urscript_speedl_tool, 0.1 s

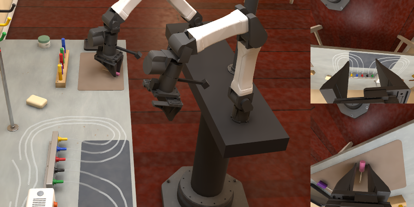R -108 1150 1652, -9 100 4, -42 0 -91, 32. L 93 965 1179, -27 96 -8, 30 0 -95, 75. Camera 1163, 3 62 78, 100 -5 0

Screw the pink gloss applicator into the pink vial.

speedl(in_tool([0.000, -0.001, -0.010, 0.00, 0.00, 0.00]), a=5) # right
rq_move(145) # right
speedl(in_tool([0.000, 0.000, 0.000, 0.00, 0.00, 0.00]), a=5) # left
rq_move(0) # left
